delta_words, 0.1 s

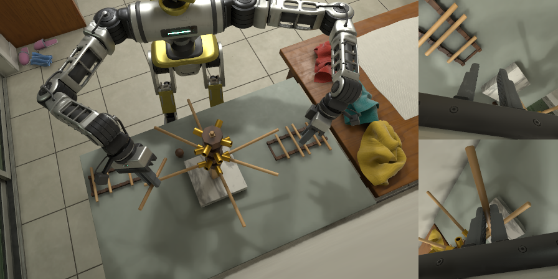R -182 733 208, 41 84 -36, -87 48 13, 9. L 280 832 384, -32 92 -24, -43 -36 -83, 30. Base. Camera 1005, -4 91 42, 100 4 0

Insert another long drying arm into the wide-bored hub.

R right 53 near 32 tipnear 1 cw 1 tipright 6 close 9 L right 0 tipaway 0
